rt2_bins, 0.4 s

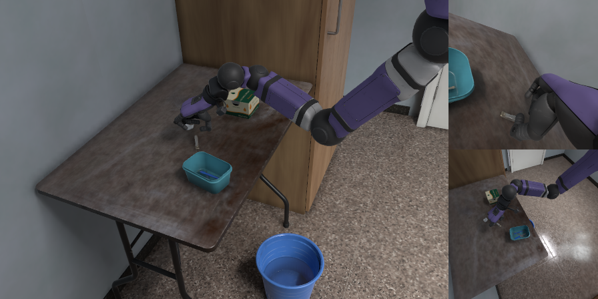R 623 -61 832, 11 -11 -99, 94 35 7, 18, tips 17 22 105, 17 74 106, 6 36 87, -9 31 78, -18 32 70. Camera 41 832 1554, 38 -70 -60, -90 -43 -6

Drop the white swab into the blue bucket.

0 171 76 112 143 143 107 205 128 128 128 128 128 128 128 128 128 128 128 128 128 128 128
